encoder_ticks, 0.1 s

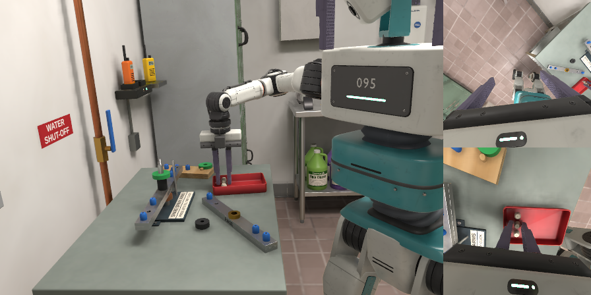R joints 107 111 -115 128 80 -87 -37, 253 -459 31, 0 0 -100, -83 56 0, 25. L joints 155 31 -119 79 141 -111 60, 381 206 455, 0 -1 -100, 29 -96 0, 128. Torso joints 364. Base. Camera 787 524 459, -46 -85 -27, -87 49 -6
3264,3306,737,3503,2956,1064,1628,25,3816,2403,698,2951,3654,790,2735,128,364,0,0,2048

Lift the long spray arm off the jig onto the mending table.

3275,3280,795,3507,2997,1000,1649,25,3815,2403,697,2950,3653,790,2734,128,364,0,0,2048
